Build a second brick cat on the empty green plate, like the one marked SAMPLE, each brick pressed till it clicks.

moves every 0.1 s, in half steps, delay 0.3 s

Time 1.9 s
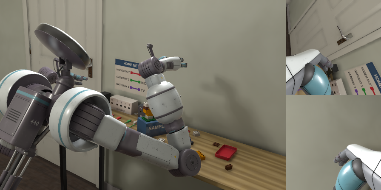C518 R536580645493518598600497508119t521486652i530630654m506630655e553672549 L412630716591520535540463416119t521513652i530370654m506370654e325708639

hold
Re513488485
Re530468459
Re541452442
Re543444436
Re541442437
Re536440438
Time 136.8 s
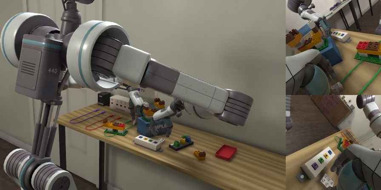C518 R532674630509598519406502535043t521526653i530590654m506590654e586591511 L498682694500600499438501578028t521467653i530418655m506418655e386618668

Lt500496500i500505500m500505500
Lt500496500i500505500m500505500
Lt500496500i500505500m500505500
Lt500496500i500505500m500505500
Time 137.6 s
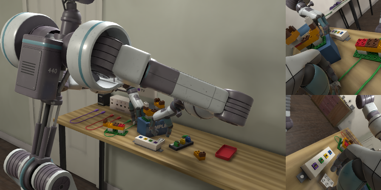C518 R532674630509598519406502535043t521526653i530590654m506590654e586591511 L498684694500600500438500578012t521460654i530427655m506427655e387619667

L500498500
L500484500t501487496m500505498
L494468500500498500500
L470460497500490500500
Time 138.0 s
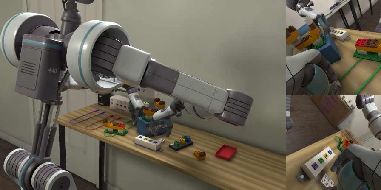C518 R532674630509598519406502535043t521526653i530590654m506590654e586591511 L498685694500600500438500578011t521458653i530427654m506426654e387619667

L440466492500478500500
L416468486500470500500
L404464485498466499500e365484489
L400466486498464499500e362474484
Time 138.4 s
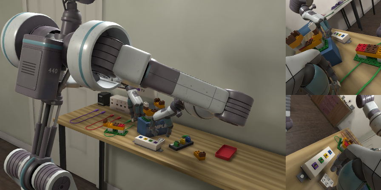C518 R533674630509598519406502535043t521526653i530590654m506590654e586591510 L494678693500600500434500575011t521458653i530427654m506426654e382618668

L402474486498464499500
L408482486498466499500
L414492486498468499500
L426498489498472499500
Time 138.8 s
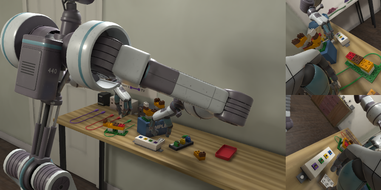C518 R532674630509598519406502535043t521526653i530590654m506590654e586591511 L475671690500600500417500556010t521458653i530427654m506426654e356615666

L440500492500478500500
L458504493500484500500
L474504496500490500500
L487504500
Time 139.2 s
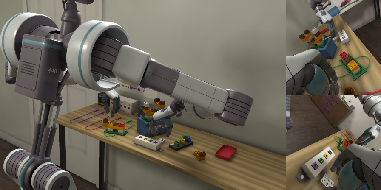C518 R532674630509598519406502535043t521526653i530590654m506590654e586591510 L458669688500600500407500537010t521458653i530427654m506426654e333608660

hold
hold
hold
R499504502495500503500 L498506493
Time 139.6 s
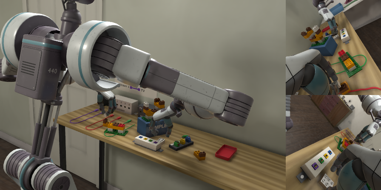C518 R532674630509598519406502535043t521526653i530590654m506590654e586591510 L453670687500600500405500531010t521458653i530427654m506426654e325605657

R497508503490500505500e499500523 L496514486
R496514507485500508500 L496518486
R498518508481500509500 L497514489
R496520507481500509500 L498510493
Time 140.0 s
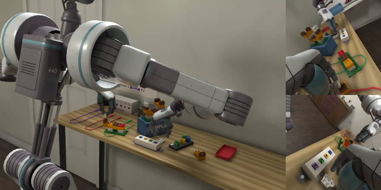C518 R532675630508598516406502535043t521526653i530590654m506590654e586591511 L453671686500600500405500531010t521458653i530427654m506426654e325605657

R496520507483500507500 L499508497
R497522503490500505500 L500506500
R499526502495500503500 L500506500
R500524500
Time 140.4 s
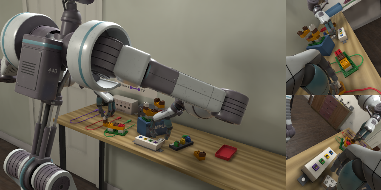C518 R531678631502600504406500534043t521526653i530590654m506590654e585593518 L452674684500600500405500531010t521458653i530427654m506426654e324606656

R500522500t500502500i500499500m500499500
R500514500t500505500i500495500m500496500
R502508501t500505500
Rt500505500i500495500m500496500
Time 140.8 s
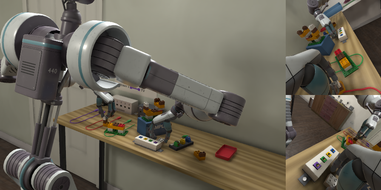C518 R531683631500600500406500534043t521526653i530590654m506590654e583596522 L452674684500600500405500531010t521458653i530427654m506426654e324606656

R500500500t500504500i500495500m500496500
Rt500504500i500495500m500496500
Rt500499500i499500500m500496500
Rm500496501
